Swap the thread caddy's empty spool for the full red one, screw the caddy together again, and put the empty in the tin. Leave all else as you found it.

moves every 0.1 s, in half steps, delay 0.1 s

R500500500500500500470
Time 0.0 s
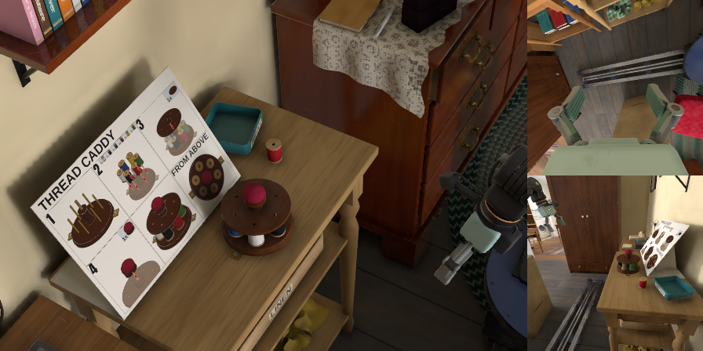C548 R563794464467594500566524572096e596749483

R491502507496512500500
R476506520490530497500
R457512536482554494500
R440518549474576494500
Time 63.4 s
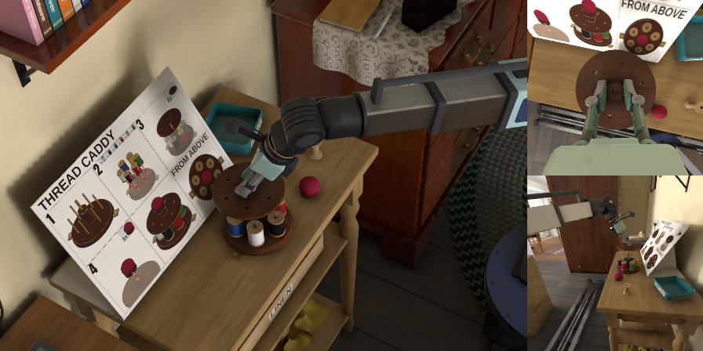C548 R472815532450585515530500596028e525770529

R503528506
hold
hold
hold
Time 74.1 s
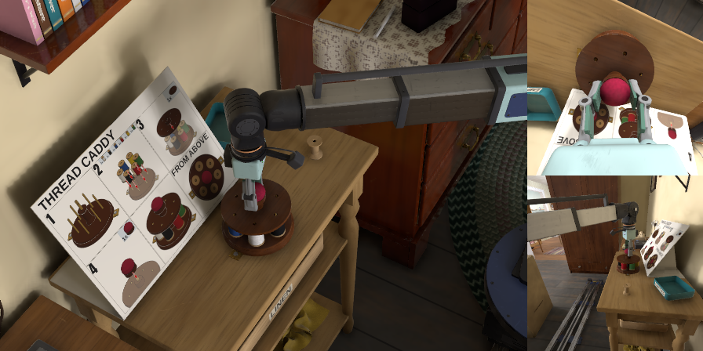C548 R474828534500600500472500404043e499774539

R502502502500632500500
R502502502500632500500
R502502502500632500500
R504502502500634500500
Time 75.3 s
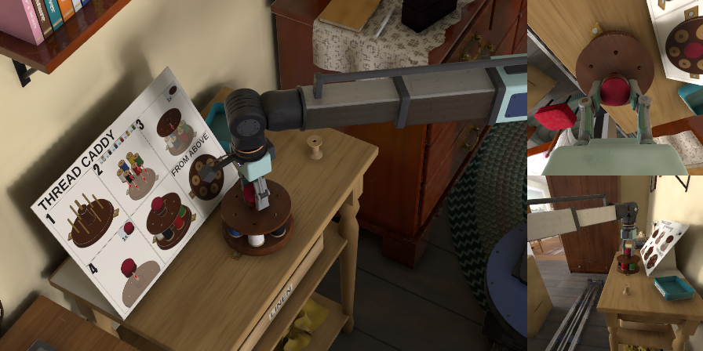C548 R474828534500600500452500588043e499774539

R500502500500516500500
hold
hold
hold
R500500500500454500500
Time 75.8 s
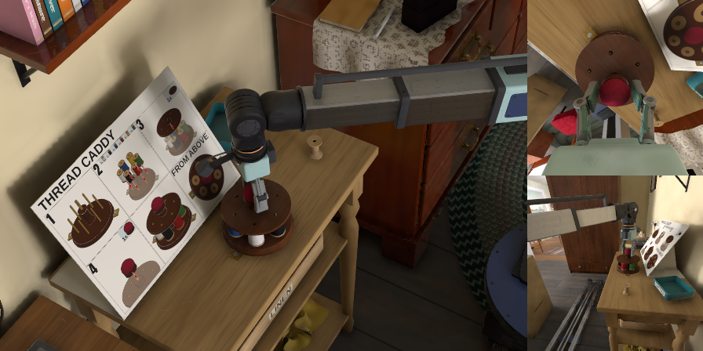C548 R475829534500600500462500593054e499774539

R500500500500408500500
R500500500500376500500
R500500500500368500500
R500500500500366500500
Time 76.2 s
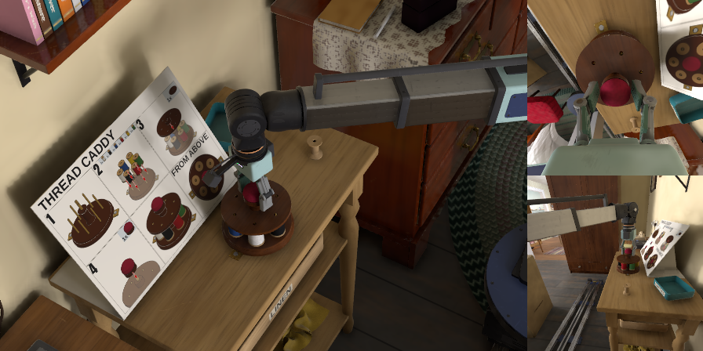C548 R475829534500600500420500560054e499774539

R500500500500366500500
R500500500500368500500
R500500500500368500500
R500500500500368500500
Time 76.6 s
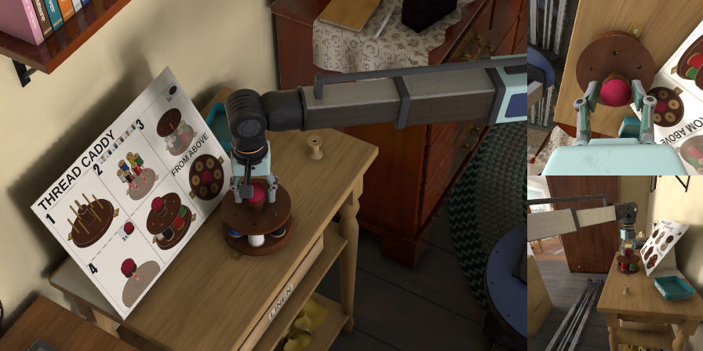C548 R475829534500600500402500483054e499774539

R500500500500366500500
R500500500500366500500
R500500500500366500500
R498500500500368500500
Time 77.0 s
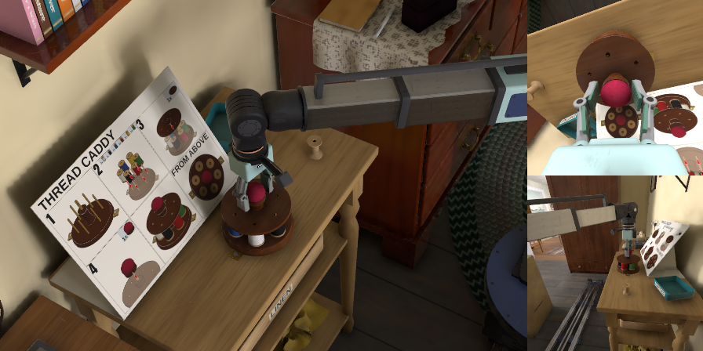C548 R475829534499600500446500416054e499774539

R498500500500368500500
R500500500500368500500
R500500500500366500500
R500500500500366500500
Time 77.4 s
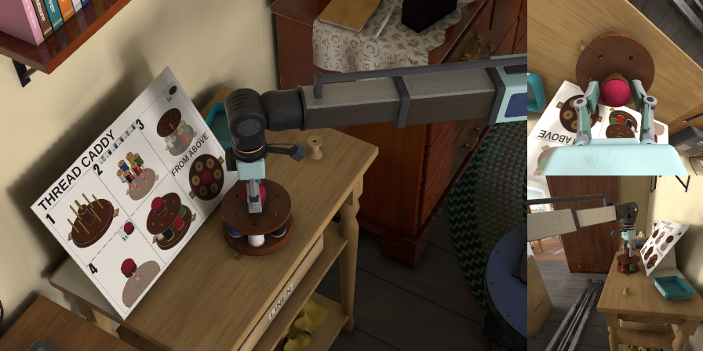C548 R474829534500600500514500401054e499774539

R500500500502366500500
R500500500502368500500
R500500500500368500500
R500500500500368500500
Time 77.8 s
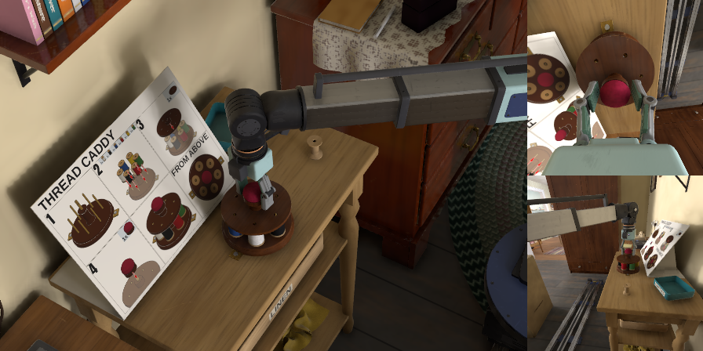C548 R474829534500600500588500452054e499774539

R500500500500366500500
R500500500500366500500
R500500500500368500500
R498500500500368500500
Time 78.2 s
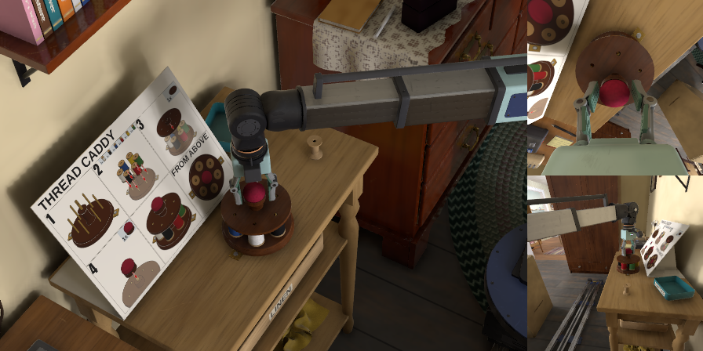C548 R474829534500600500598500522054e499774539

R500500500500376500485
R500500500500418500500
R500500500500468500500
R500500500500510500500
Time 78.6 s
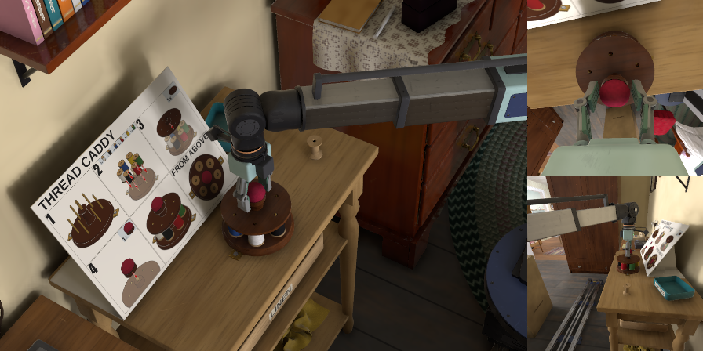C548 R474829534500600500558500581049e499774539

R500502500500534500500
R500502500500566500500
R500502500500596500494
R500502500500618500500
